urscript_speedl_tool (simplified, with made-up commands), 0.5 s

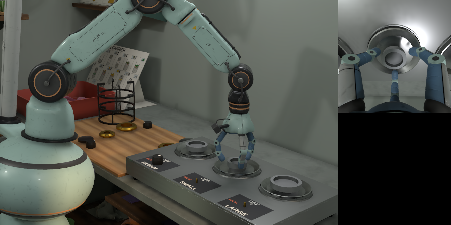R 208 565 1403, 0 100 -1, -13 1 99, 72, tips 0 -44 146, 38 22 146, -38 22 147. Base. Camera 673, 0 29 96, 100 -1 0

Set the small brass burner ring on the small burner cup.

speedl(in_tool([0.113, 0.154, -0.057, 0.00, 0.00, 0.00]), a=5)
rq_move(120)
set_thumb([0.000, -0.004, 0.000])
set_index([0.003, 0.002, 0.000])
set_middle([-0.005, 0.001, -0.001])
set_base([0.000, 0.000, 0.000])
